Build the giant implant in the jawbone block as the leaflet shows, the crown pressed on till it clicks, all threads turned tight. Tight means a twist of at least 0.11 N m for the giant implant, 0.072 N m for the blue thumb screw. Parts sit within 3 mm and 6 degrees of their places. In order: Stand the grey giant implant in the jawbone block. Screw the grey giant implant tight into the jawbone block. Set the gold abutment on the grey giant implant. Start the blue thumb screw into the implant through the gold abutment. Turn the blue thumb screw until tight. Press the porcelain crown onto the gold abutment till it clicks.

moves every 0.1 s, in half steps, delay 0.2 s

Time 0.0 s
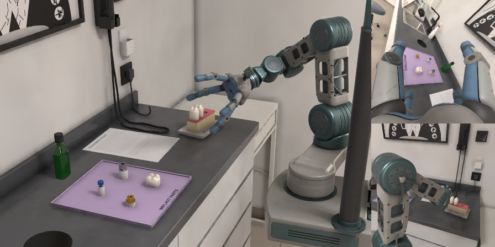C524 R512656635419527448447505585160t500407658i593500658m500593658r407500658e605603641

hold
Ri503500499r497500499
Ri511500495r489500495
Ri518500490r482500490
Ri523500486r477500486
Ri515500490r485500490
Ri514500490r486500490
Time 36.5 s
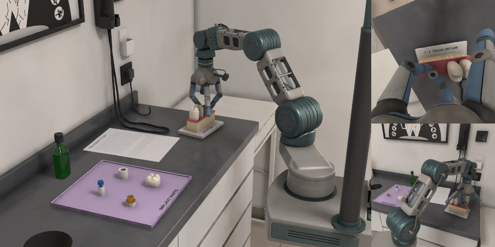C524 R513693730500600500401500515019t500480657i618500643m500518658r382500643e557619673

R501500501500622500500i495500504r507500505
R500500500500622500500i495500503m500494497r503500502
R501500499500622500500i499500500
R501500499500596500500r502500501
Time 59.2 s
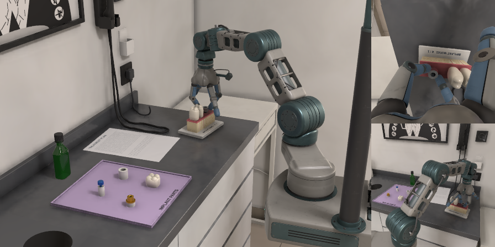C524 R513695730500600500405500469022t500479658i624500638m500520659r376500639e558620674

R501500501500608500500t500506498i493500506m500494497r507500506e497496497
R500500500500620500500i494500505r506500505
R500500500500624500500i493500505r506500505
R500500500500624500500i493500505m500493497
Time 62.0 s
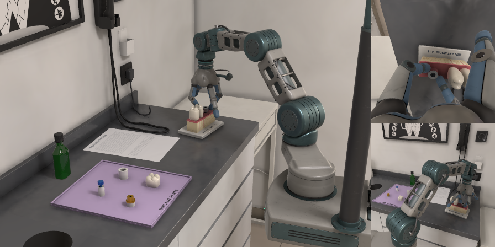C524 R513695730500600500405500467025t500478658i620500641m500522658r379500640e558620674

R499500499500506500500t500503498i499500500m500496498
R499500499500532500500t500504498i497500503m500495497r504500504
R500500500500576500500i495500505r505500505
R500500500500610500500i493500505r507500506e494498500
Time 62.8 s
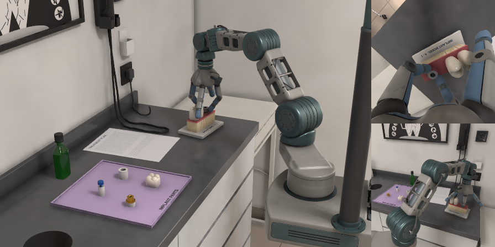C524 R513695730500600500411500547020t500481658i617500644m500519658r383500644e557619673

R500500500500622500500
R501500501500596500500
R500500500500548500500
R500500500500514500500i499500500r499500499
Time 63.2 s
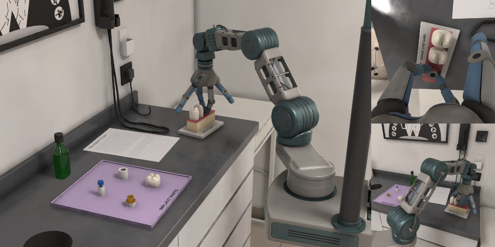C524 R513695730500600500479500598020t500481658i612500647m500519658r387500647e555618672

hold
hold
R500500500501494501500t500502499m500496498r501500500
R500500500501484501500t500501500m500499500r501500501
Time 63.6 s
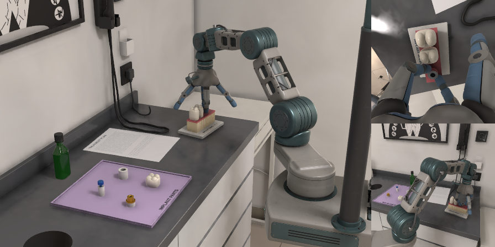C524 R513695730500600500491500600020t500481658i611500648m500519658r387500647e555618672

R500498500500446500500t500499500m500501500
R500500500499404499500t500497500m500503500
R500500500500382500500
R500500500500378500500
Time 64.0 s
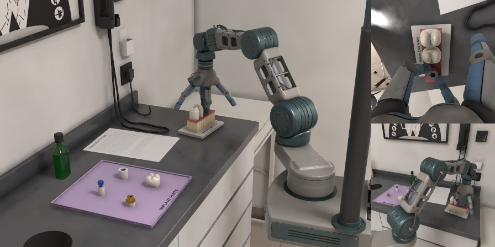C524 R513695730500600500465500594022t500480658i611500648m500521658r388500648e556618672

R500500500500378500500t500499500m500501500e510510507
R499500499500378500500i501500500r497500497
R503500500500378500500i501500500
R500500500500386500500i503500498
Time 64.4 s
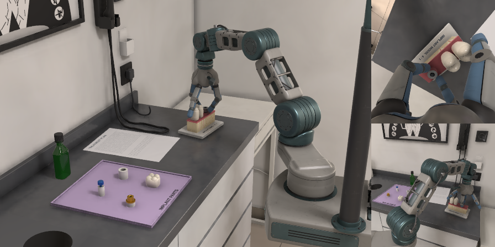C524 R513695729500600500405500532026t500477658i612500647m500523658r388500648e558620674

R499500499501426499500i507500495r494500496
Rt500501500i508500493r494500496
R499498499500496500500i508500494r493500495
R500500500i505500496r495500496
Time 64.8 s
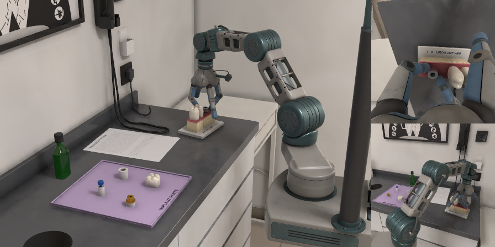C524 R513695730500600500406500467027t500477658i617500644m500523658r382500644e558620674

hold
hold
R500500500500502500500t500506499i501500499m500494499r499500499
Ri501500499r499500499
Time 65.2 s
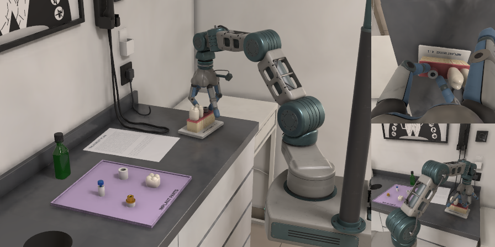C524 R513695730500600500406500467026t500478658i623500639m500523658r377500639e558620674

R500500500500504500500t500501500m500494500
R499500499500514500500t500502499m500497499
R499500499500554500500t500504498i498500502m500495497r502500502
R500502500500596500500i496500503r504500504
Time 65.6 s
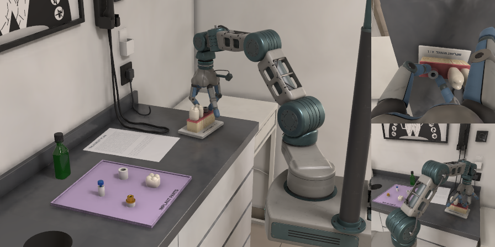C524 R513695730500600500405500470021t500480658i624500639m500520658r376500638e558620674

R500502500500618500500t500506498i495500504m500495498r505500504e499498499
R500500500500622500500i495500504r504500504
R501500501500622500500i493500505r503500503
R500500500500622500500i494500505r505500504
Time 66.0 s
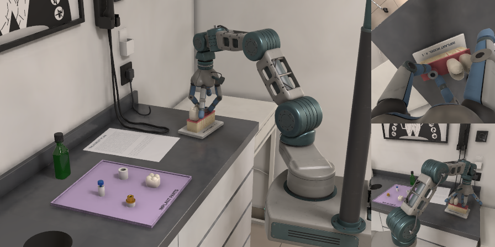C524 R513695730500600500407500537019t500481658i619500642m500519657r380500642e557619673

R500500500500622500500i494500504r502500502
R500500500500614500500
R500500500500572500500
R500500500500528500500
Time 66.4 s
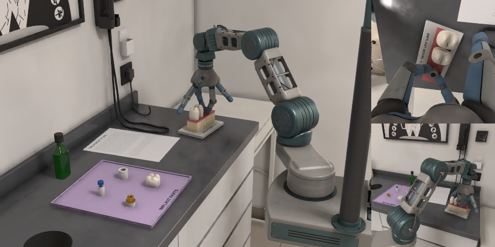C524 R514695730500600500469500595019t500481658i613500647m500519658r384500645e555618672

hold
hold
R500500500500496500500t500503499m500495498
R500500500500484500500t500501499m500498499
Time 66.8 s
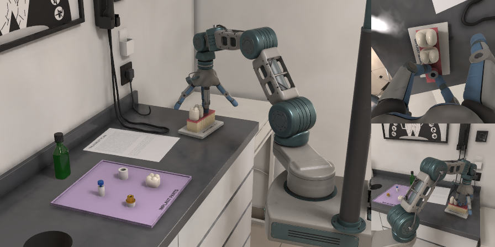C524 R513695730500600500491500600019t500481658i611500648m500519658r384500645e555617672

R500500500500444500500t500499500m500501500e510506504
R500500500500404500500t500497500m500503500
R500500500500382500500t500497500m500503500
R500500500500378500500
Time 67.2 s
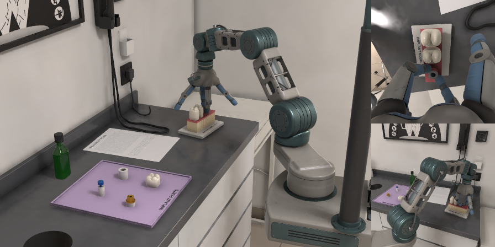C524 R513695730500600500464500593022t500480658i611500648m500521658r384500645e556618673

R499500499500378500500i502500499r499500499
R501500499500378500500i505500497r497500497
R501500499500378500500
R500500500500386500500i507500495r495500496e510510507
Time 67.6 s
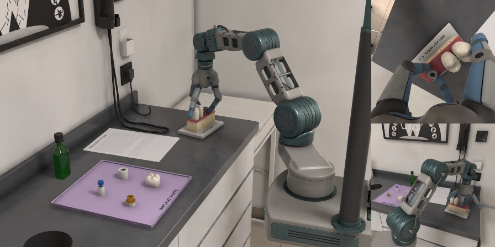C524 R513695730500600500405500532027t500477658i613500647m500523658r383500645e558619673

R500500500500426500500i506500495r496500496
Ri505500495m500499499r496500496
hold
Ri503500498
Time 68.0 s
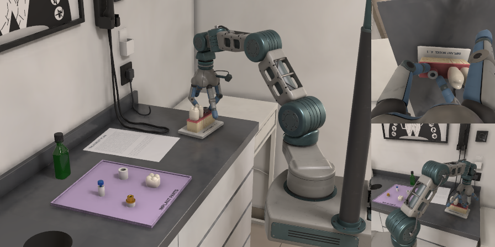C524 R514695730500600500406500467027t500477658i621500641m500523658r378500640e559620674

Rr499500499
Rt500506499m500495500r499500499
Ri501500499m500496500
R499498501500502500500t500506500m500496500
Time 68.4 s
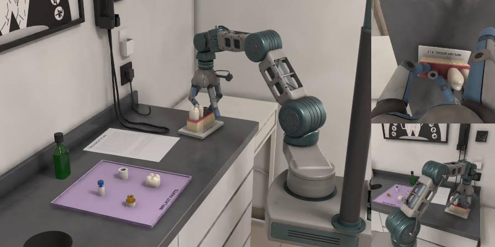C524 R514695729500600500406500467024t500479658i623500639m500521657r376500639e559620674

R499498501500506500500t500502499m500497499
R499500499501532499500t500503498i497500502m500495497r503500502
R499500499501576499500i496500504r504500504
R500500500500610500500i494500505r506500505
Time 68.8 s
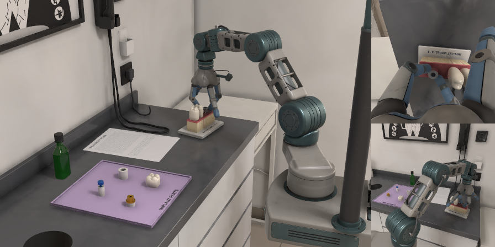C524 R514695730500600500403500476020t500480658i623500639m500520658r377500639e558620674

R500500500500622500500i493500505m500497498r507500505
R500500500500622500500i495500504r505500504
R500500500500622500500i494500504r506500504
R500498500501622501500e499496499
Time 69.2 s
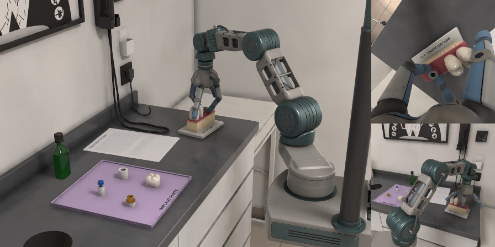C524 R513696730501600500417500556020t500481657i616500645m500520657r384500645e556619673

R500500500501622501500
R501500501500596500500
R500500500500548500500
hold
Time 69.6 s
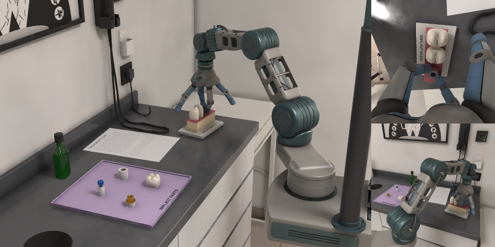C524 R514696730500600500485500599020t500481657i612500647m500520657r388500647e556618672

hold
hold
R500500500500496500500t500502499m500497499r500500501
R500498500500486500500t500501500m500499500r500500501
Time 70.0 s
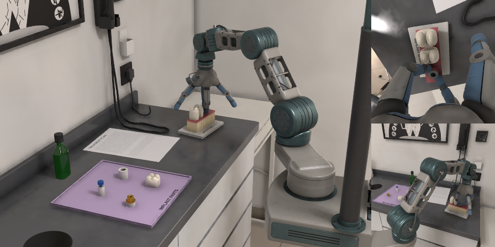C524 R514696730500600501491500600020t500481657i612500647m500520657r388500647e555618672

R500498500500446500500t500499500m500501500r501500500
R500500500500404500500t500498500m500502500r498500498
R500500500500382500500
R500500500499378499500r500500499
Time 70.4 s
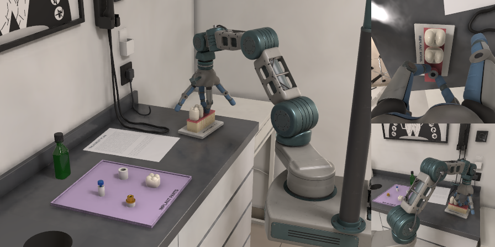C524 R513695730500600501455499589023t500479658i612500647m500521657r388500648e556618672

R499500499499376499500m500499500r501500501
R500502500499378499500t500499500i502500499r499500499e510512507
R500500500500378500500i502500499
R500500500500386500500
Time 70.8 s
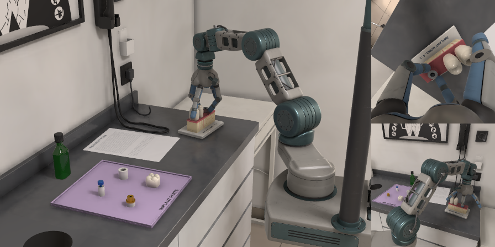C524 R513695730500600500402500521024t500478658i613500647m500521657r387500647e557619674

R499500499500426500500
Ri501500499r498500499
Ri503500497r496500497
Ri505500496m500501500r494500496
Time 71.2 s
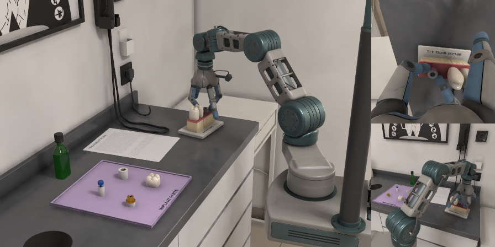C524 R513696730500600500406500467024t500478658i615500645m500521657r385500645e558620674

Ri505500496r495500496
Rt500505500i507500495m500496501r494500495
hold
R500500500500502500500t500505500
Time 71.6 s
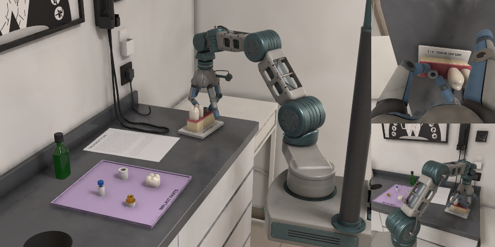C524 R513695730500600500406500467024t500479658i621500641m500521657r379500641e558620674

R500500500500506500500t500503498i500500499m500497498
R499502499500532500500i497500502m500496497r502500502
R499502499500576500500i495500504r503500503
R500500500500610500500r504500503
